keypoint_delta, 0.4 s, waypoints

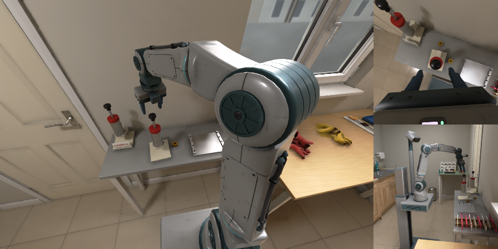R -154 334 484, -17 95 25, 82 0 57, 65. Base. Camera 684, 0 67 75, 100 0 0

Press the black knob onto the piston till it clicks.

R507469490500500500500500500 B500500500
